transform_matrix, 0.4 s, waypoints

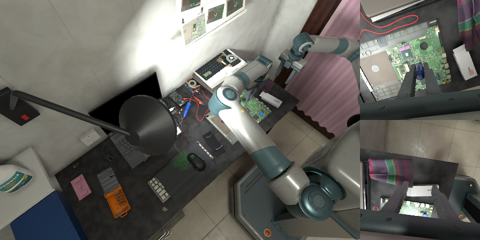R 497 -347 147, 0 0 -100, -100 1 0, 60. L 550 -134 114, 0 0 -100, -19 -98 0, 19. Base. Camera 252 577 1131, 39 -27 -88, -65 -76 -5
right matrix: -0.011 -1.000 -0.002 0.497 -1.000 0.011 -0.001 -0.347 0.001 0.002 -1.000 0.147; gripper: 0.060
left matrix: 0.981 -0.193 -0.001 0.550 -0.193 -0.981 -0.003 -0.134 0.000 0.003 -1.000 0.114; gripper: 0.019
base: 0.000 0.000 0.000

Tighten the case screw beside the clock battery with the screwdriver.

left matrix: 0.679 0.734 0.000 0.549 0.734 -0.679 0.000 -0.132 0.000 0.000 -1.000 0.114; gripper: 0.000
